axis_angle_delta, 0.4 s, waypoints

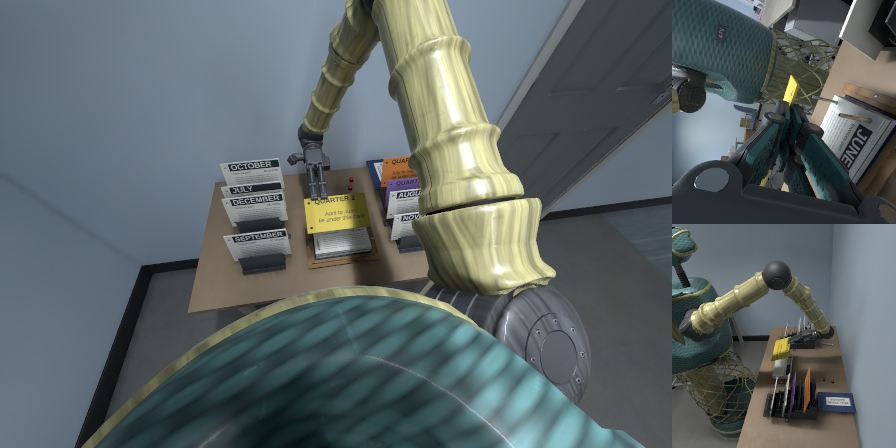R 567 -238 947, -89 35 -30, 28 -10 -95, 2. Base. Head -30 54. Camera 114 -37 1477, 51 -29 -81, -50 -87 0

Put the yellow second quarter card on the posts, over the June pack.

position: -0.6 -1.3 -6.9; rotation: 0.34 0.94 0.00 14.2; gripper: 0.0
base: 0.0 0.0 0.0
head: 0.1 0.0
